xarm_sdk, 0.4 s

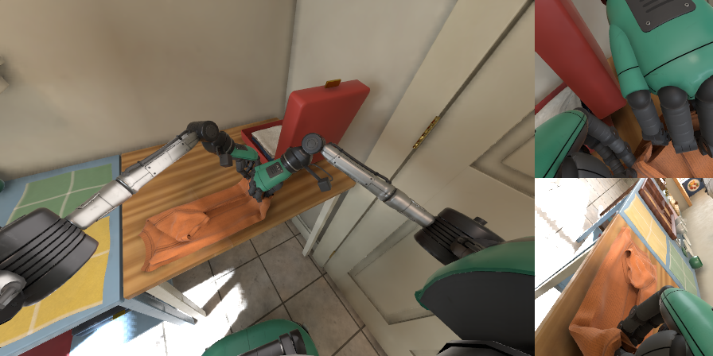R 471 -131 849, 23 10 -97, -14 99 7, 0, tips 16 42 123, 21 58 126, 4 57 126, -13 51 121, -27 53 110. L 564 -109 852, 0 -3 -100, -21 98 -3, 0, tips 16 -43 122, 22 -58 125, 4 -57 124, -13 -52 122, -27 -54 110. Base. Head -17 38. Camera 144 -26 1281, 66 -23 -71, -29 -96 4
right.set_servo_cartesian([470.6, -131.1, 848.7, 175.9, 13.7, -172.7])
right.set_gripper_position(3)
right.move_thumb(16.4, 42.2, 122.8)
right.move_index(21.2, 58.2, 126.0)
right.move_middle(4.2, 56.8, 126.0)
right.move_ring(-12.7, 51.0, 121.3)
right.move_little(-27.3, 53.2, 109.6)
left.set_servo_cartesian([564.1, -109.3, 851.8, -178.1, -0.4, -167.6])
left.set_gripper_position(0)
left.move_thumb(16.4, -43.4, 122.1)
left.move_index(21.5, -58.1, 125.3)
left.move_middle(4.1, -56.6, 124.3)
left.move_ring(-12.7, -52.4, 121.7)
left.move_little(-27.5, -54.4, 109.5)
base.move(0.0, 0.0, 0.0)
head.move(-17.2, 37.8)

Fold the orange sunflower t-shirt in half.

right.set_servo_cartesian([465.0, -104.3, 875.3, 177.8, 13.7, -172.2])
right.set_gripper_position(0)
right.move_thumb(16.8, 53.0, 118.4)
right.move_index(20.7, 47.7, 122.1)
right.move_middle(4.6, 52.3, 123.3)
right.move_ring(-12.7, 51.3, 121.2)
right.move_little(-27.3, 52.2, 109.7)
left.set_servo_cartesian([558.6, -82.2, 877.6, -176.7, -0.3, -167.6])
left.move_thumb(19.5, -70.7, 107.2)
left.move_index(19.9, -38.9, 117.0)
left.move_middle(4.6, -49.6, 121.0)
left.move_ring(-12.7, -52.8, 121.7)
left.move_little(-27.4, -54.4, 109.5)
base.move(0.0, -0.1, 0.0)
head.move(-17.1, 37.9)
